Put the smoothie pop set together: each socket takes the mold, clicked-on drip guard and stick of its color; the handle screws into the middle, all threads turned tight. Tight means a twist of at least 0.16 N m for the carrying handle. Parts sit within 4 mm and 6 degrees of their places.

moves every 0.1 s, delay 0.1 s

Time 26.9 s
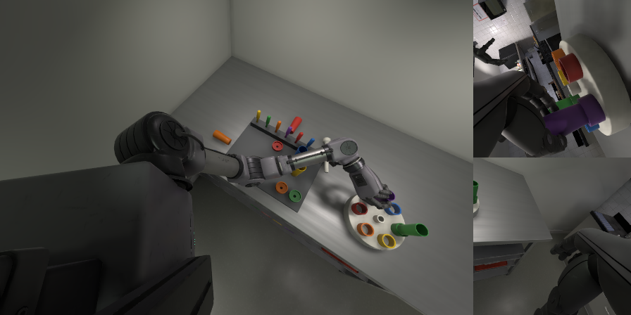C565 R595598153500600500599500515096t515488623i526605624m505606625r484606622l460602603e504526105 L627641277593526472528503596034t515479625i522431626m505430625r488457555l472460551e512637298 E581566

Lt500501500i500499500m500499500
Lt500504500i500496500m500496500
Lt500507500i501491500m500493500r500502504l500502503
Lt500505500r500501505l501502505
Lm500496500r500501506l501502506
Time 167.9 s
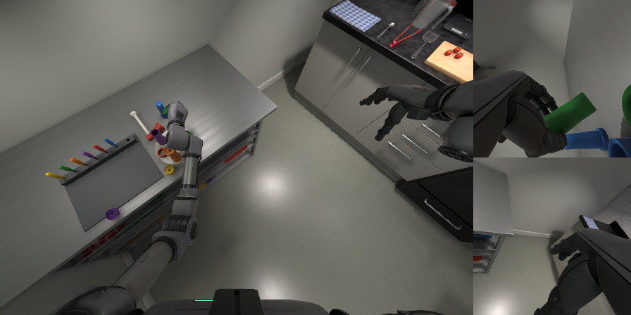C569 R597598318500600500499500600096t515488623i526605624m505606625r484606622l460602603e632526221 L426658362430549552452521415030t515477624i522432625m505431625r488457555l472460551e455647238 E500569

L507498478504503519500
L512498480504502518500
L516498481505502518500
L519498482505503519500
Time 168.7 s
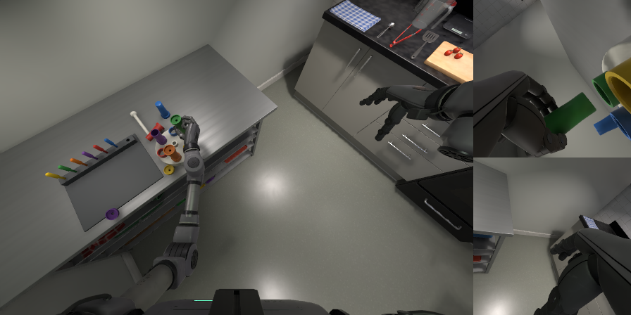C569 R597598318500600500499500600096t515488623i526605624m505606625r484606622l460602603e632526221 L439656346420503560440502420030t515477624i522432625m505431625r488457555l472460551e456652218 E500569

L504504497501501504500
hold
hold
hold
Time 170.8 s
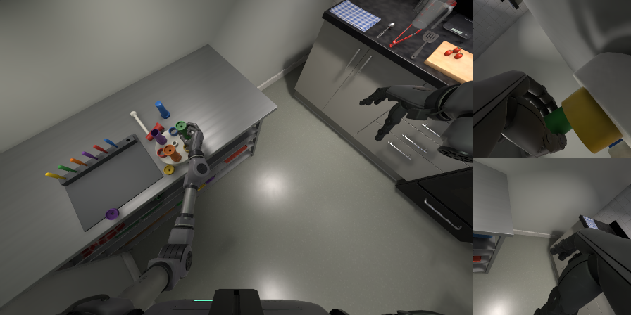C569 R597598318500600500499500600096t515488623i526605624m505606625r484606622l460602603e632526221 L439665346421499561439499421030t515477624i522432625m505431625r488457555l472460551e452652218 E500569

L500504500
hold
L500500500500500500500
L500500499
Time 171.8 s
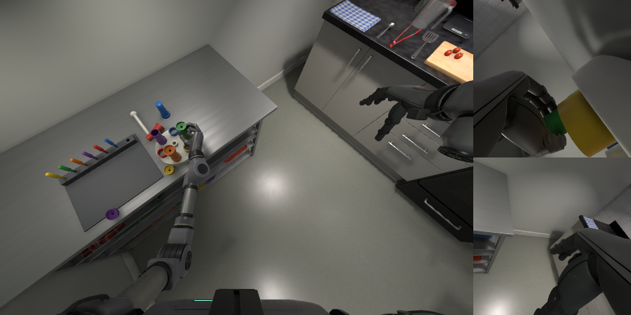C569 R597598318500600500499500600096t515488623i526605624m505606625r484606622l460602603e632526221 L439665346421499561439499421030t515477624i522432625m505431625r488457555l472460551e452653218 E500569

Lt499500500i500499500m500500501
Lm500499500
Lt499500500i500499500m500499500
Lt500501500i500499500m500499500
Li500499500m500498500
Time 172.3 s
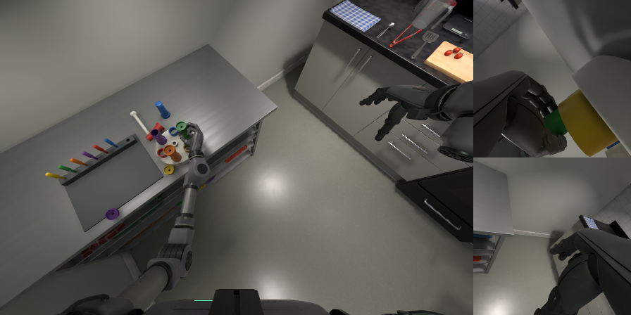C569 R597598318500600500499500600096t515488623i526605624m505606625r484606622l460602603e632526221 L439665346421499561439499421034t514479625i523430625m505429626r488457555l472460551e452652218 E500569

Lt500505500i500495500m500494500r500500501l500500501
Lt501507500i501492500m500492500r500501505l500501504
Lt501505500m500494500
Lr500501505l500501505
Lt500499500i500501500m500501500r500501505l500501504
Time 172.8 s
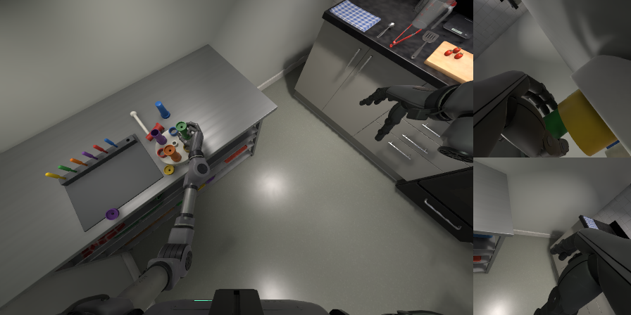C569 R597598318500600500499500600096t515488623i526605624m505606625r484606622l460602603e632526221 L439665346421499561439499421048t515485625i523422625m505422626r488458560l473461554e452652218 E500569

L502499498t500502500i500498500m500498500r500501505l500501504
L504497496t500506500i501494500m500495500r500501504l500501503
L507497494m500494500
L509496493
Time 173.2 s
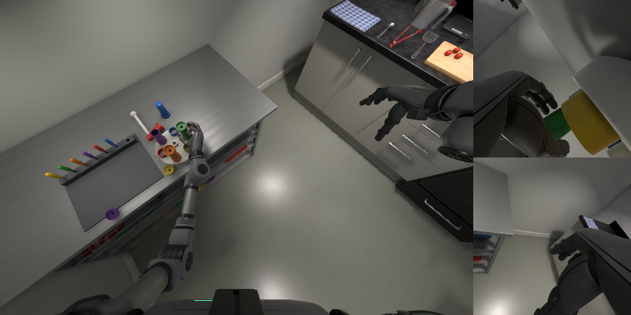C569 R597598318500600500499500600096t515488623i526605624m505606625r484606622l460602603e632526221 L440665344421499561439499421054t515488625i524418625m505418626r489460565l473462559e453653217 E500569

L508491494
L504483497
L501478499
L501477500
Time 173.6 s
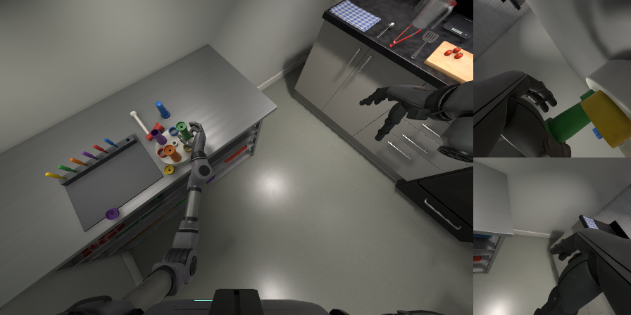C569 R597598318500600500499500600096t515488623i526605624m505606625r484606622l460602603e632526221 L443659342421499561439499421059t515490625i524416625m505416626r489460566l473462559e458652215 E500569

L495475507501498497500
L488471516502496491500
L482475523502494487500
L480487524502492485500
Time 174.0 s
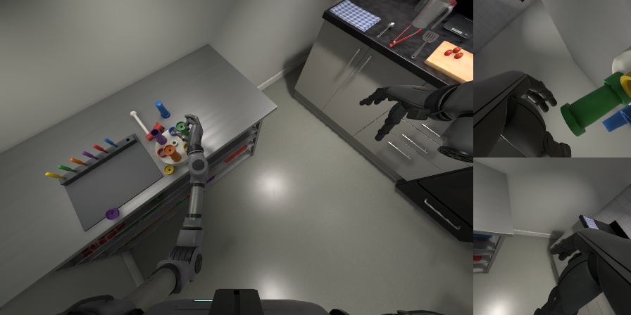C569 R597598318500600500499500600096t515488623i526605624m505606625r484606622l460602603e632526221 L439648347419505558442506419059t515490625i524416625m505416626r489460566l473462559e461651222 E500569

L479494524502491484500
L478496522502491484500
L478497520502491484500
L479499519502491484500t500499500i500501500m500501500
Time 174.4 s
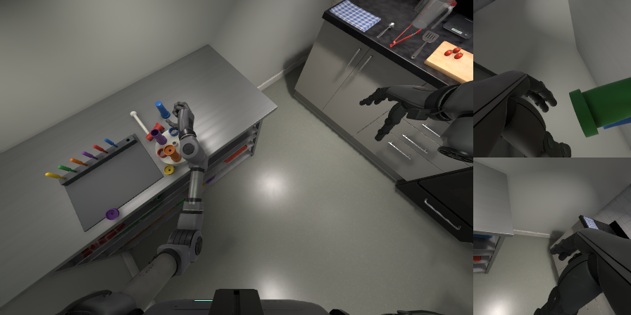C569 R597598318500600500499500600096t515488623i526605624m505606625r484606622l460602603e632526221 L430646356415523548456521413059t515490625i524416625m505416626r489460566l473462559e458648234 E500569

L480500518502490484500t500498500
L480500516501490484500t500493499i500503500m500503499r500500499l500500499
L481501515501491484500t500498500i500502500m500502500r500501500l500500501
L481502514501491484500t500495500i500503500m500503500l500500499
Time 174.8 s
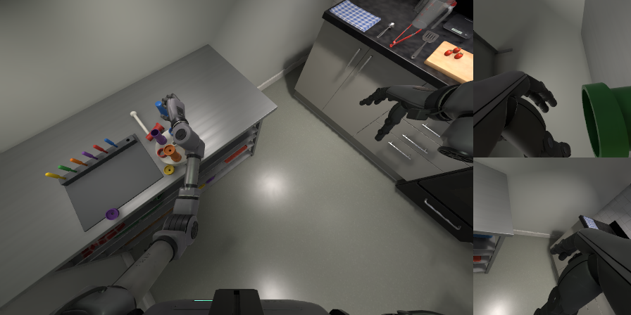C569 R597598318500600500499500600096t515488623i526605624m505606625r484606622l460602603e632526221 L421647363417542537475532408053t515486624i524418625m505418625r489460565l473462559e455643245 E500569

L481502512500490484500t500502500i500501500m500501500r500500501l500500501
L481502511500490485500
L483504510500490485500i500499500m500499500
L483505508500490484500
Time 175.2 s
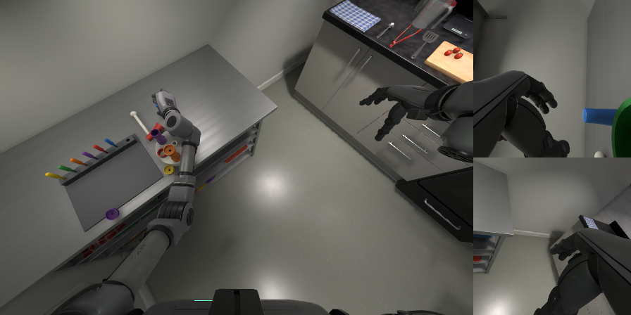C569 R597598318500600500499500600096t515488623i526605624m505606625r484606622l460602603e632526221 L414648368423558527494536407052t515487624i524419625m505419625r489460566l473462560e452639252 E500569

L484504507500490484500
L484505506500490485500
L485506505500490485500
L485506503499490485500
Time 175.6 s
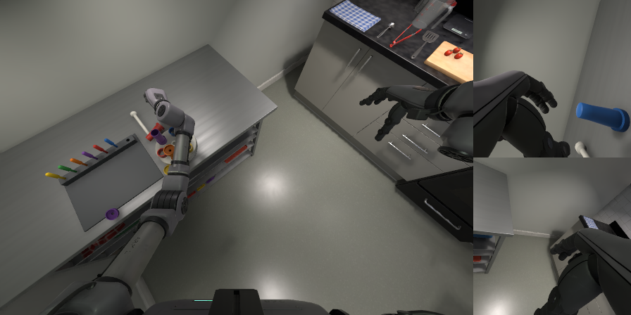C569 R597598318500600500499500600096t515488623i526605624m505606625r484606622l460602603e632526221 L406652370438577516520535408054t515488624i524419625m505419625r489460566l473462560e447632262 E500569

L486506502499490485500
L486507501499490485500
L488508500499490484500
L489508499498490485500
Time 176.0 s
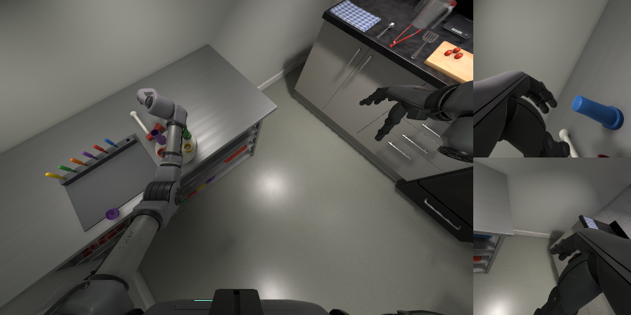C569 R597598318500600500499500600096t515488623i526605624m505606625r484606622l460602603e632526221 L401655371453588507538528412054t515488624i524419625m505419625r489460566l473462560e444628266 E500569

L489507497498490485500
L490508496498490485500
L490509495498490485500
L492508494497490485500
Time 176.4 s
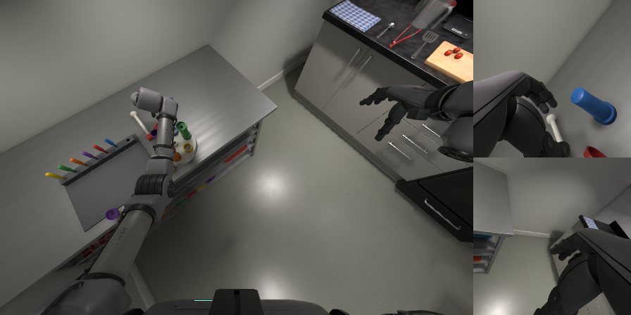C569 R597598318500600500499500600096t515488623i526605624m505606625r484606622l460602603e632526221 L397660369477597499558513420054t515488624i524419625m505419625r489460566l473462560e438622271 E500569

L492508492497490485500
L493509492497490485500
L493510490497491485500
L494510488497491484500
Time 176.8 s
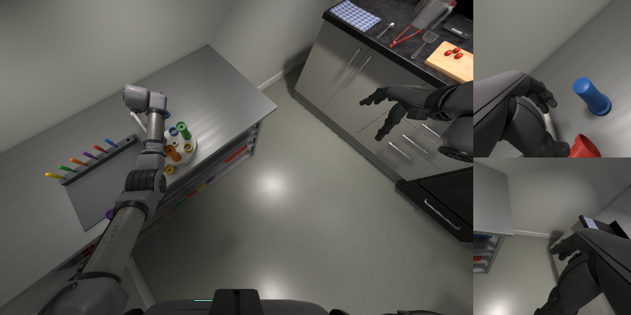C569 R597598318500600500499500600096t515488623i526605624m505606625r484606622l460602603e632526221 L395664365500600493570495429054t515488624i524419625m505419625r489460566l473462560e432619273 E500569

L495510486497491485500
L497512486496492486500
L498513488497494489500
L498512490498495492500
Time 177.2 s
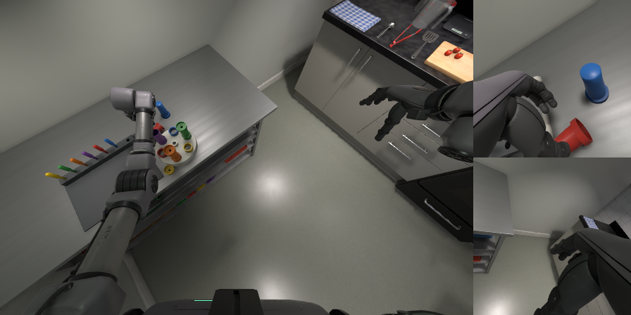C569 R597598318500600500499500600096t515488623i526605624m505606625r484606622l460602603e632526221 L394669359523597490575476439054t515488624i524419625m505419625r489460566l473462560e427619271 E500569

L499508494499497496500
L500504498
hold
L500500500
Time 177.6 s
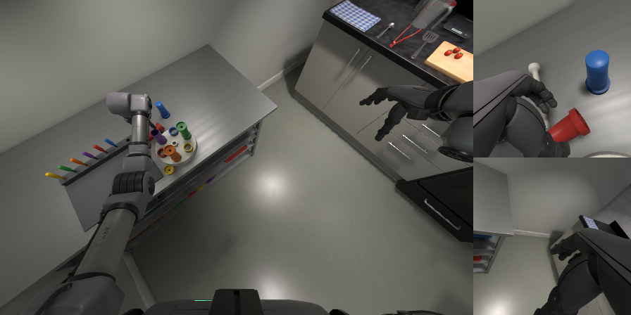C569 R597598318500600500499500600096t515488623i526605624m505606625r484606622l460602603e632526221 L394672357529595490576471442054t515488624i524419625m505419625r489460566l473462560e426620270 E500569

hold
L501504500
L502511499
L503518499
L504522499499501500500t500499500
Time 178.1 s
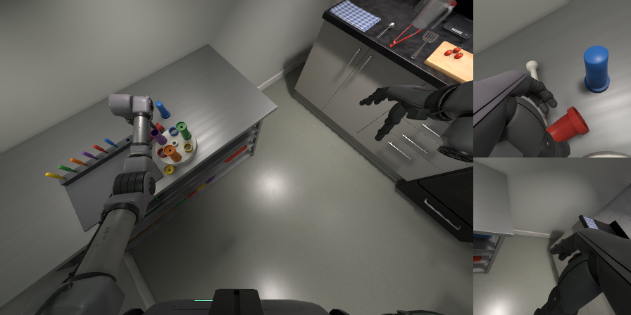C569 R597598318500600500499500600096t515488623i526605624m505606625r484606622l460602603e632526221 L394676357529595490576471442054t515488624i524419625m505419625r489460566l473462560e427620270 E500569

L503520499t500496500i500504500m500504500
L502516499500500500500t500495500i500505500m500505500
L501510499t500495500i500505500m500505500
Lt500496500i500505500m500505500
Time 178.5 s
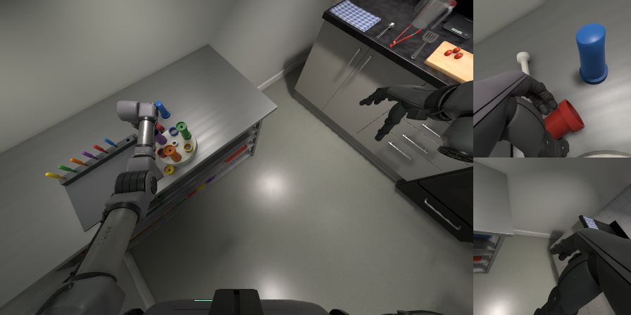C569 R597598318500600500499500600096t515488623i526605624m505606625r484606622l460602603e632526221 L396683357529595489576470442045t515483624i523423625m505423625r489460566l473462560e428620271 E500569

Lt500496500i500505500m500505500
Lt500496500i500504500m500505500
Lt500496500i500504500m500505500
Lt500496500i500504500m500505500
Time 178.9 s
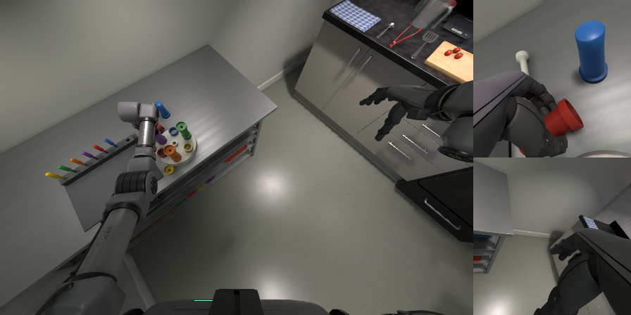C569 R597598318500600500499500600096t515488623i526605624m505606625r484606622l460602603e632526221 L396683357529595489576470442035t515479624i523428625m505429625r489460566l473462560e428620271 E500569

Lt500496500i500504500m500505500
Lt500501500i500502500m500501500
Lt501493499i500502500m500503499r500500499l500500499
Lt501485497i500505499m500506498r500500497l500500497
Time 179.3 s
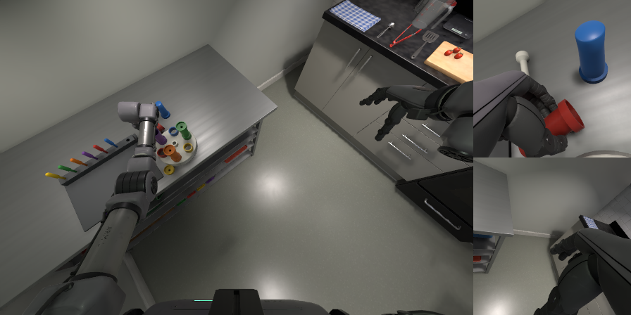C569 R597598318500600500499500600096t515488623i526605624m505606625r484606622l460602603e632526221 L396683357529595489576470442033t515479624i522431625m505431626r489460566l473462560e428620271 E500569

Lt502480495i499508498m500508497
L500495500m500509497r500500497l500500497
L500486500t501481495i499510497m500511496r500500497l500500498
L498474499501501499500r500500497l500500498
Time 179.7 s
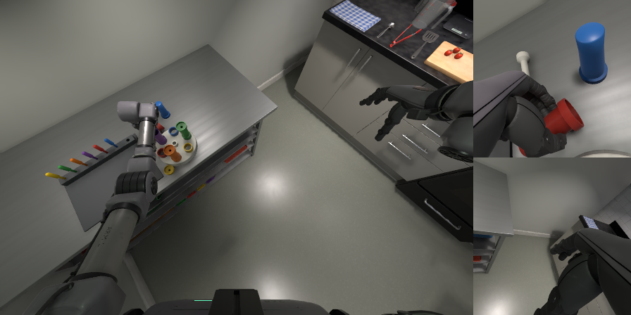C569 R597598318500600500499500600096t515488623i526605624m505606625r484606622l460602603e632526221 L396680357529595489576471442030t515476624i522431625m505432626r489460562l473462556e428621270 E500569

L494466496501502497500r500500497l500500498
L489471492503505493500
L486483488505508488500r500499497l500499498
L486494484507509486500
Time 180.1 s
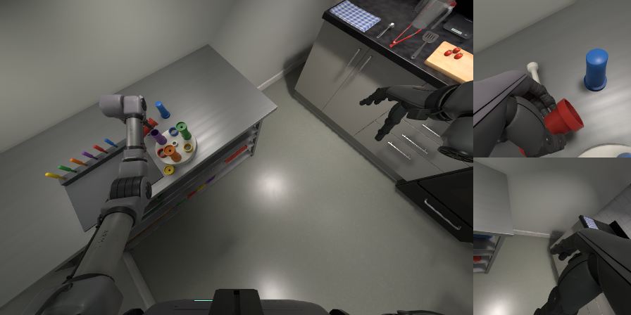C569 R597598318500600500499500600096t515488623i526605624m505606625r484606622l460602603e632526221 L392669353537592492568466435030t514476624i522431625m505432625r489460559l473462554e420624265 E500569

L488496484508509485500
L490497484509509485500r500499498l500499498
L491497485510508486500
L493497485511508486500
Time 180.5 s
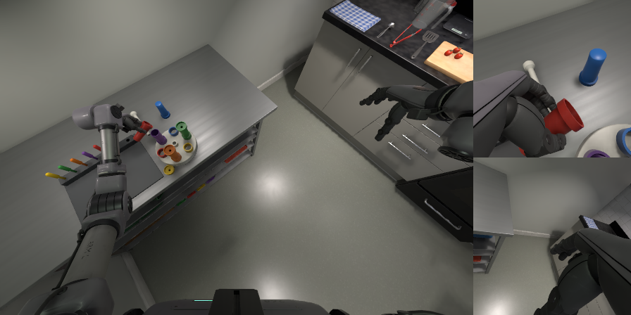C569 R597598318500600500499500600096t515488623i526605624m505606625r484606622l460602603e632526221 L388667347555584497552464422030t514476624i522431625m505432625r488458556l472461552e406627253 E500569

L495495485512507486500
L496494485512506486500
L498494485512506486500
L500493485513505486500
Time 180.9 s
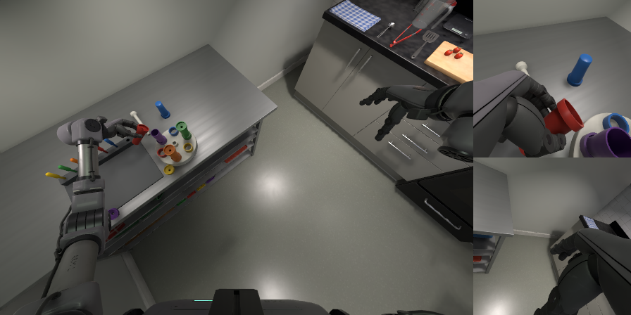C569 R597598318500600500499500600096t515488623i526605624m505606625r484606622l460602603e632526221 L388664341570571504536470412030t514476624i522431625m505432625r488458556l472461551e394626240 E500569

L501493484514504486500
L502493484514503486500
L504492485513501486500
L506491485513500486500
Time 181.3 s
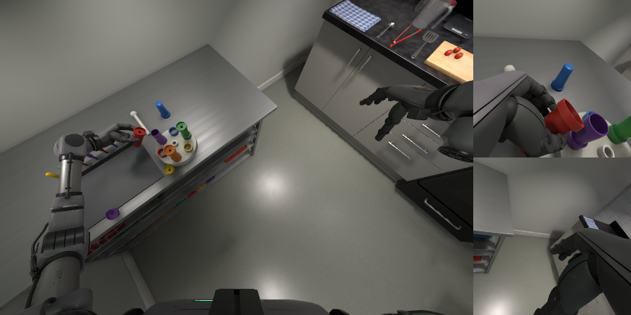C569 R597598318500600500499500600096t515488623i526605624m505606625r484606622l460602603e632526221 L389661335582557512528481406030t514476624i522431625m505432625r488458556l472461551e386624230 E500569

L509491485513500486500
L511492485513499486500
L514493485512498485500t503481495r500499500l500499499
L518493485511496485500
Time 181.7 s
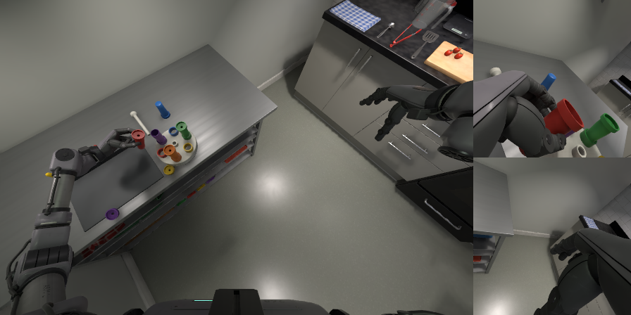C569 R597598318500600500499500600096t515488623i526605624m505606625r484606622l460602603e632526221 L395656328592532523526496404030t514476624i522431625m505432625r488458556l472460551e380622217 E500569

L521493486510495485500
L524497487508494484500
L528500489506494484500
L525505492504495488500
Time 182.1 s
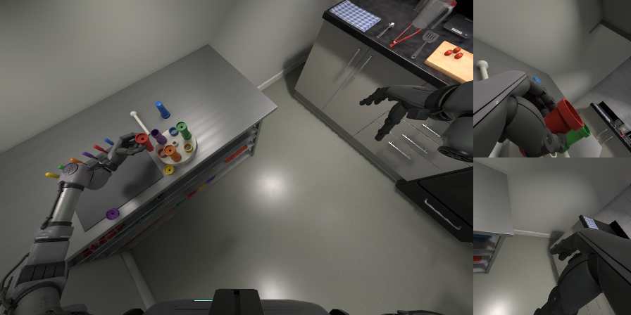C569 R597598318500600500499500600096t515488623i526605624m505606625r484606622l460602603e632526221 L406653323594508534534501406030t515476624i522431625m505432625r488457556l472460550e380624208 E500569

L518509495502496492500
L511507498
L505504499500500498500
hold
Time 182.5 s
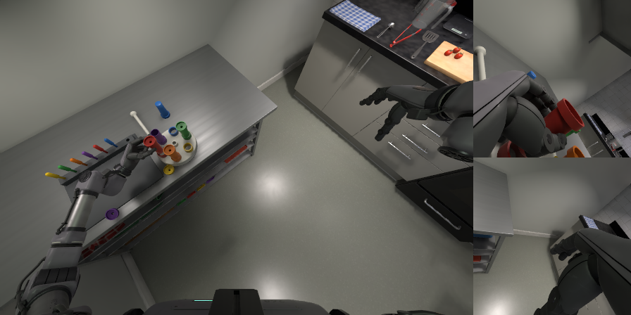C569 R597598318500600500499500600096t515488623i526605624m505606625r484606622l460602603e632526221 L411656322593500538538500407030t515476624i522431625m505432625r488457556l472460550e384628206 E500569

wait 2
L500501500500500501500
L500503500
L500505500501500502500
L500506500
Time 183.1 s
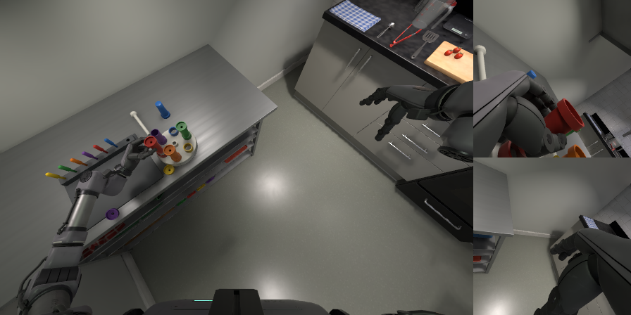C569 R597598318500600500499500600096t515488623i526605624m505606625r484606622l460602603e632526221 L411657322593501538538501407030t515476624i522431625m505432625r488457556l472460550e385628207 E500569

L500506500501500501500
L500506500
L500505500
L500505500
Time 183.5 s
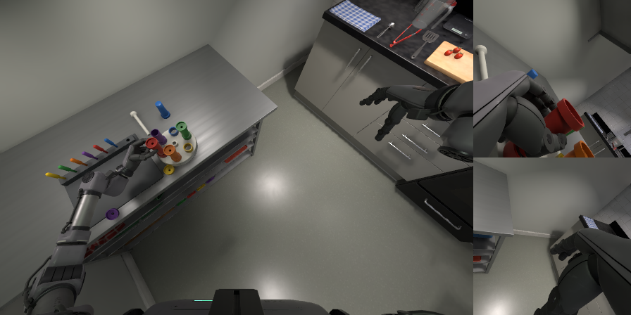C569 R597598318500600500499500600096t515488623i526605624m505606625r484606622l460602603e632526221 L411660322593502538538502407030t515476624i522431625m505432625r488457556l472460550e386630207 E500569

L500506500
L500506500
L500506500t501481495i499509498
L500505500
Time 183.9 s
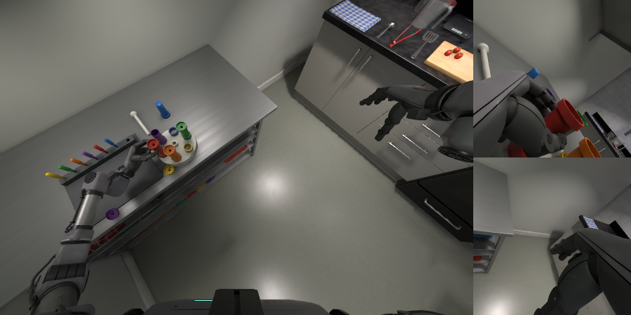C569 R597598318500600500499500600096t515488623i526605624m505606625r484606622l460602603e632526221 L411662322593502538538502407030t515476624i522431625m505432625r488457556l472460550e388631208 E500569

L500505500
L500506500
L500506500
L500505500
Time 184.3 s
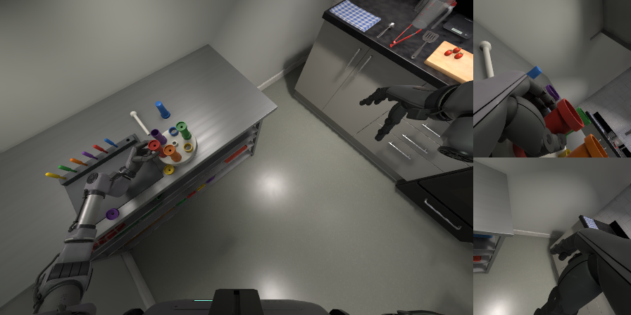C569 R597598318500600500499500600096t515488623i526605624m505606625r484606622l460602603e632526221 L411665322593502538538502407030t515476624i522431625m505432625r488457556l472460550e389632209 E500569

L500504500
L500504499
L500500500500500500500
hold
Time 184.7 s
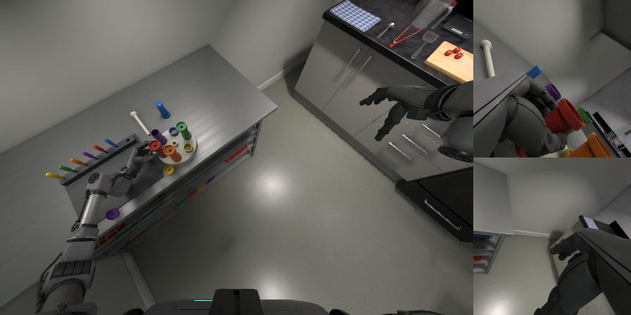C569 R597598318500600500499500600096t515488623i526605624m505606625r484606622l460602603e632526221 L411665322593502538537503407030t516476624i522431625m505432625r488457556l472460550e389632209 E500569

hold
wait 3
L500500499t500484496i499508498m500509497
Lt500493499i500503500m500504499
L500500500t501500500i500499500m500499500
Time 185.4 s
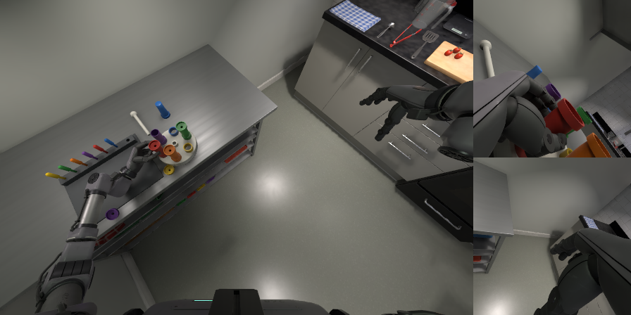C569 R597598318500600500499500600096t515488623i526605624m505606625r484606622l460602603e632526221 L411665322593502538537503407030t515476624i522431625m505432625r488457556l472460550e389632209 E500569

Lt500501500
Li500499500
Lt500501500i500499500m500499500
Lt500502500i500498500m500498500
Lt500506500i501494500m500493500r500501502l500501502
Lt500507500i501494500m500492500r500501505l501502505
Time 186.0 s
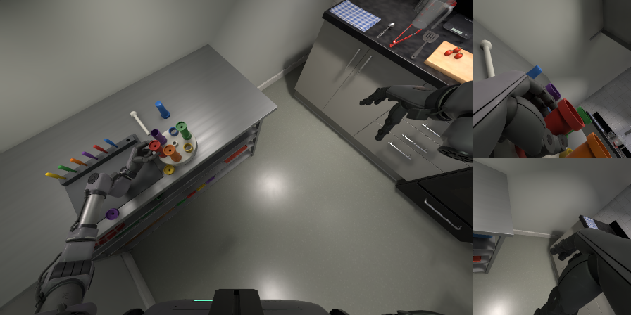C569 R597598318500600500499500600096t515488623i526605624m505606625r484606622l460602603e632526221 L411665322593502538537503407036t516480624i523428625m505429626r488457556l472460550e389632209 E500569

Lt500504500r500503507l501502506
Li500498500r500502506l500502505
L499500500r500501505l500501504
L497499499t500503500i500496500m500497500
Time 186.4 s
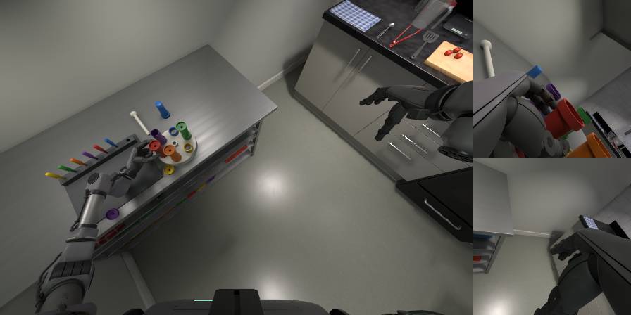C569 R597598318500600500499500600096t515488623i526605624m505606625r484606622l460602603e632526221 L411665322593502538537503407047t515485624i523422625m505422626r489460563l473462557e389632209 E500569

L494497497l500500502
L491497496r500500501
L488496496
L481492495499500501500
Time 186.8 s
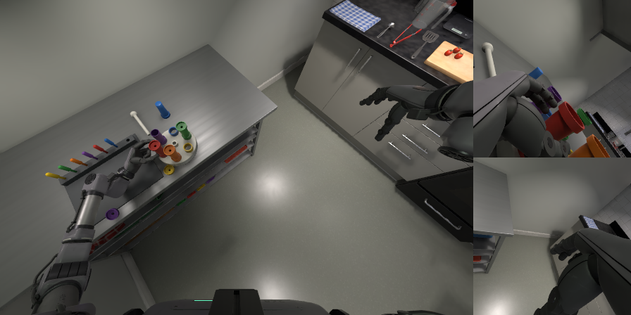C569 R597598318500600500499500600096t515488623i526605624m505606625r484606622l460602603e632526221 L408664321593502538538503407053t515487624i524419625m505419626r489460566l473463559e386630209 E500569

L473488495498500502500
L467482504494502506500
L467479515489503509500
L471480524487502512500
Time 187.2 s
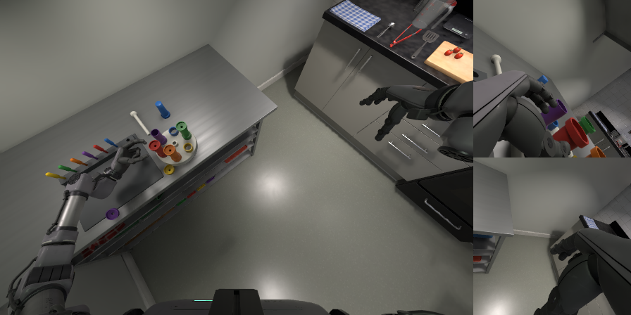C569 R597598318500600500499500600096t515488623i526605624m505606625r484606622l460602603e632526221 L397658321593510535536499407053t515487624i524419625m505419626r489460566l473463559e378621210 E500569

L477486528486501513500
L483491530487498513500
L486492533487496513500
L491497534488494513500
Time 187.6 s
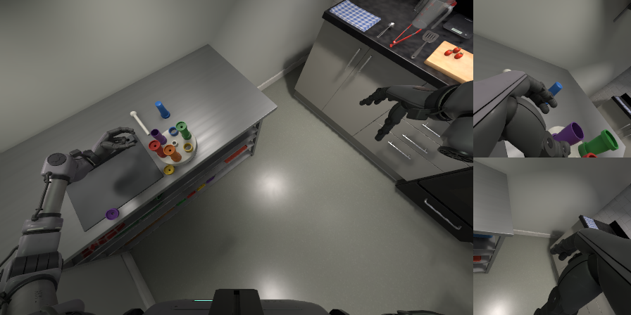C569 R597598318500600500499500600096t515488623i526605624m505606625r484606622l460602603e632526221 L386653332589533531537486408053t515487624i524419625m505419626r489460566l473463559e379620220 E500569

L494499537489492514500
L500502538490491514500
L504503539491490514500
L509505539493489514500
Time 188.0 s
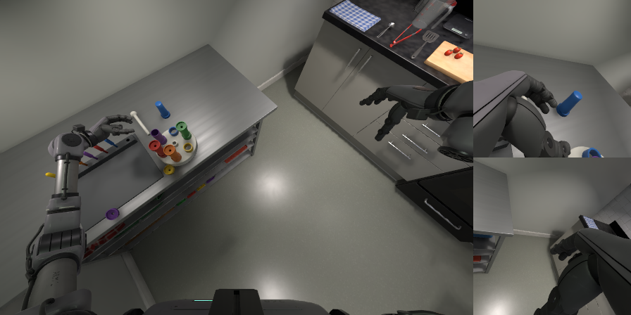C569 R597598318500600500499500600096t515488623i526605624m505606625r484606622l460602603e632526221 L384653348577555533551480416054t515487624i524419625m505419626r489460566l473463559e391626236 E500569

L513506540495488515500
L519508541497488515500
L523509541499488514500
L527512539501488514500
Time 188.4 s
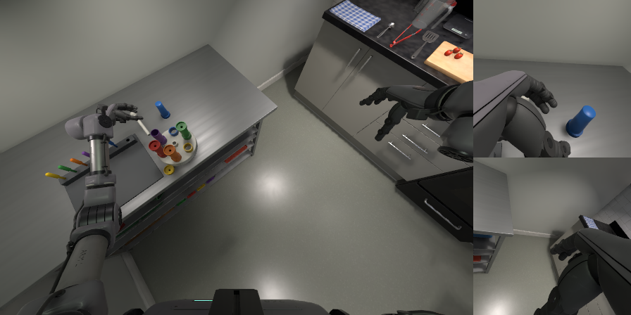C569 R597598318500600500499500600096t515488623i526605624m505606625r484606622l460602603e632526221 L387656363560570539566486426054t515487624i524419625m505419626r489460566l473463559e404628250 E500569

L529515534502489512500
L524516523501493508500
L516514514501497505500
L508509506
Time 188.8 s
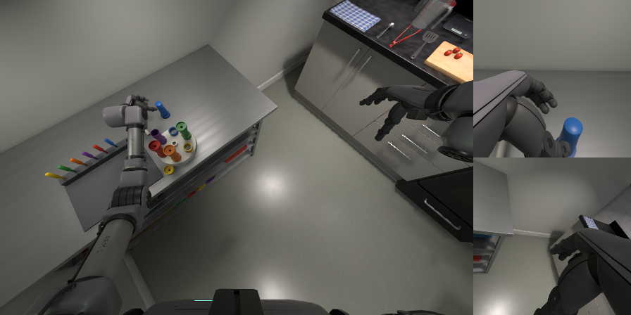C569 R597598318500600500499500600096t515488623i526605624m505606625r484606622l460602603e632526221 L396662379540578548578499437054t515487624i524419625m505419626r489460566l473463559e425628263 E500569

hold
hold
hold
L502507502500499500500
